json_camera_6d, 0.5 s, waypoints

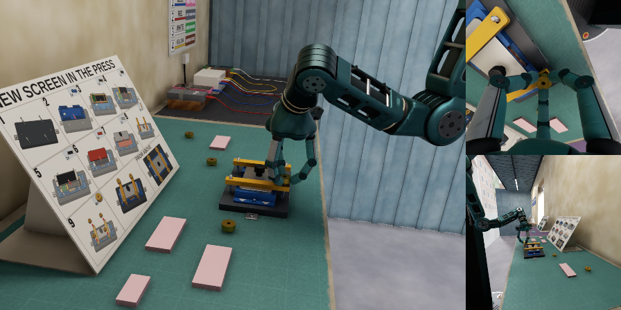R 107 44 819, -6 93 37, 28 37 -89, 19, tips 0 -18 151, 15 9 151, -16 9 151. Base. Camera 408, 5 -93 -37
{"arm": {"position": [0.107, 0.044, 0.819], "rotation": [0.960, -0.052, 0.277, 0.276, 0.369, -0.888], "gripper": 0.019, "thumb": [0.000, -0.018, 0.151], "index": [0.015, 0.009, 0.151], "middle": [-0.016, 0.009, 0.151]}, "base": [0.000, 0.000, 0.000]}

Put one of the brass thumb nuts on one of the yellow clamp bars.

{"arm": {"position": [0.105, 0.043, 0.820], "rotation": [0.982, -0.024, 0.188, 0.183, 0.373, -0.909], "gripper": 0.019, "thumb": [0.000, 0.010, 0.134], "index": [-0.019, -0.010, 0.123], "middle": [0.019, -0.011, 0.123]}, "base": [0.000, 0.000, 0.000]}
